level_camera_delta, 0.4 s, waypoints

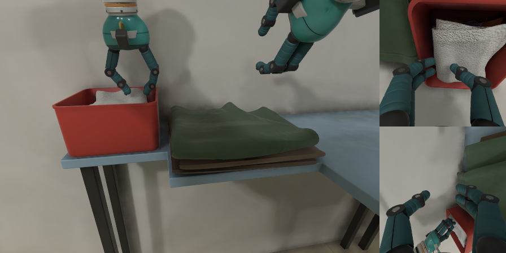R 145 -9 365, -12 43 89, 7 90 -43, 50, tips 0 -34 145, 12 33 147, -12 33 147. L -126 77 422, 0 98 22, -99 4 -14, 28, tips 0 23 146, 12 -22 146, -12 -22 147. Base. Head -8 23. Camera 981, 0 39 92, 100 0 0

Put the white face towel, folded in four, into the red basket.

R500500500500500500499t500500500i500500500m500500500 L483442477515500504500t500500499i500500500m500499500 B500500500
